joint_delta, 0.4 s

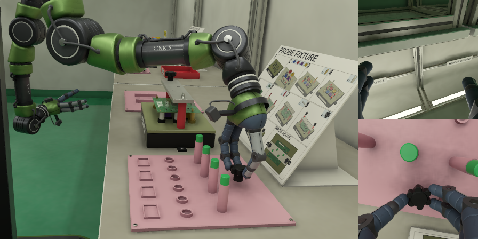R joints 24 17 81 -30 -71 -129, 553 -491 43, 1 0 -100, -31 95 0, 28, tips 0 -23 145, 12 23 147, -12 22 147. L joints -8 -20 22 -113 -108 93, 148 364 -28, 91 27 31, -32 94 14, 126, tips 0 75 145, 12 -74 147, -12 -74 147. Torso joints 709. Base. Camera 312 -1118 325, 17 95 -28, 99 -16 6

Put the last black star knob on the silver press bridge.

R448433662527431424485t500507498i500493498m500493498 L500500499500500501500t500500500i500500500m500500500 B500500500
